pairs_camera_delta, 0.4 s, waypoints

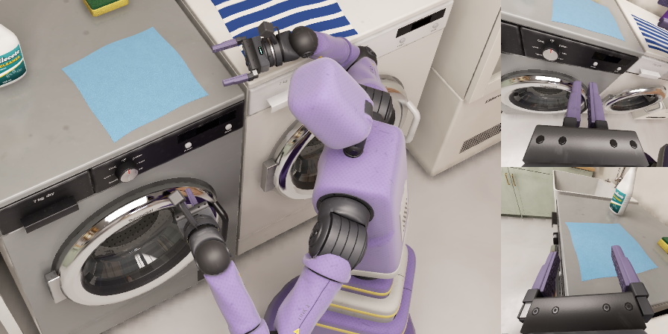R -58 -215 1758, -95 29 -9, -30 -93 22, 68. L -128 59 1652, -34 -59 73, 90 -43 6, 8. Camera 2304, 4 -56 -83

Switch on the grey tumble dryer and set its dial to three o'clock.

R: position x=+0 y=+0 z=+0 rotation rx=+0.0 ry=-0.1 rz=+0.0 | L: position x=+4 y=-29 z=+92 rotation rx=-0.7 ry=+4.1 rz=-7.2 grip=-8
